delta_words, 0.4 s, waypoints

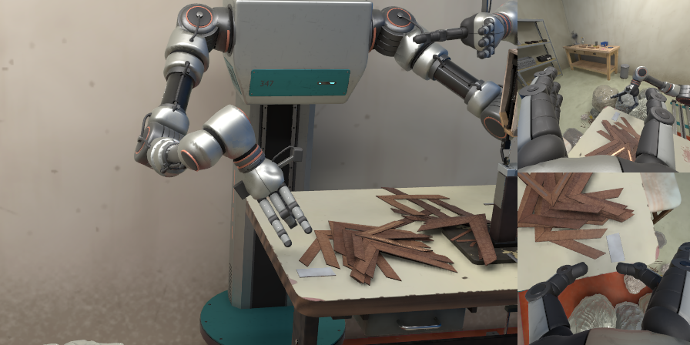R 103 678 1590, 59 81 -1, 8 -8 -99, 39, tips 0 -32 133, 23 102 130, 0 25 129, -23 102 130. L 402 320 1710, -71 7 -70, -69 12 71, 126, tips 0 76 145, 23 -74 147, 0 -74 147, -23 -74 147. Camera 772, 2 34 94, 100 -5 0

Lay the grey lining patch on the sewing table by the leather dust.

R right 39 down 45 near 29 tipaway 1 ccw 6 tipleft 10 close 8t500505497i500498502m500491496r500498502 L right 0 tipaway 0
